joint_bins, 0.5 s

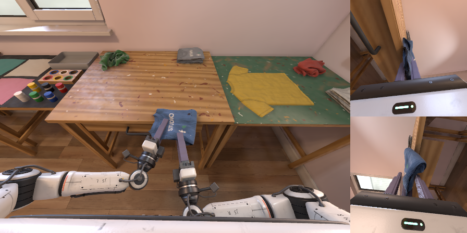R joints 26 23 -100 107 -68 -88 11, 410 -14 834, 99 14 0, 0 3 -100, 49. L joints 35 35 -95 104 -65 -66 21, 497 51 831, 95 -30 0, 0 0 100, 10. Torso joints 340. Base. Camera 146 1 1304, 63 1 -77, 1 -100 0

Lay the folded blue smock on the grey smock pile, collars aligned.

131 138 124 126 129 129 136 243 128 128 128 128 128 128 128 11 128 128 128 128
